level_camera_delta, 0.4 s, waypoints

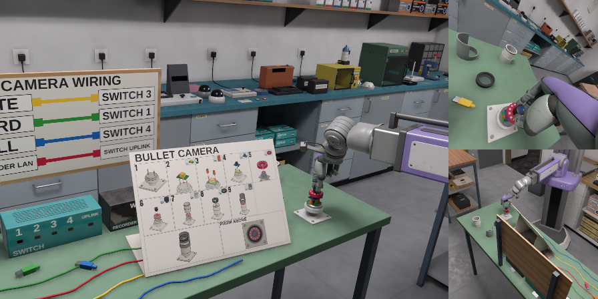R 316 502 1107, -1 100 -2, 11 2 99, 14, tips 15 32 122, 24 62 123, 7 61 123, -8 28 64, -17 31 57. Base. Camera 604, 3 35 94, 100 -8 0

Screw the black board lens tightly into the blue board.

R499501500501608498486t501512496i499494499m500494498r500500499l500500501
